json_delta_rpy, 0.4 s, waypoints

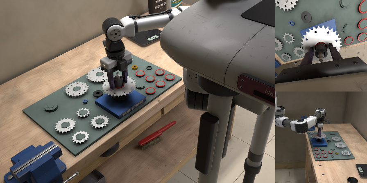R 624 1 112, 0 1 -100, -8 -100 -1, 51. Base. Camera -149 628 840, 57 -54 -62, -71 -70 -6

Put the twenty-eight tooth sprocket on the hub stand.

{"arm": {"position": {"x": 0.2, "y": -0.4, "z": 24.7}, "rotation": {"roll": 0.1, "pitch": 0.1, "yaw": 0.1}}, "base": {"forward": -0.4, "left": -0.3, "turn_left": 0.0}}
